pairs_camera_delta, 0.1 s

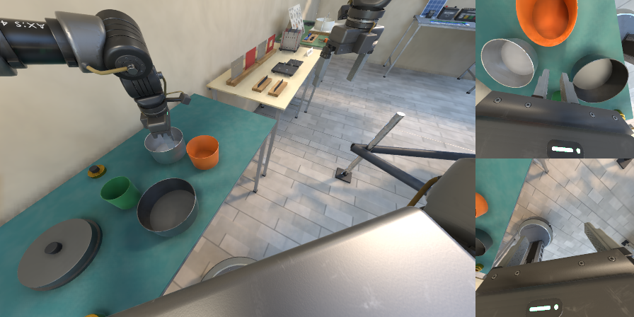R 283 -232 462, 0 63 77, 96 -22 18, 110. L -224 -58 529, -2 60 80, 28 77 -57, 22. Base. Camera 558, 0 -63 -77

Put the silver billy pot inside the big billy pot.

R: position x=+0 y=+0 z=+0 | L: position x=-24 y=-13 z=+55 rotation rx=+1.0 ry=-12.7 rz=-14.8 | base forward=+0 left=+0 turn_left=+0.0
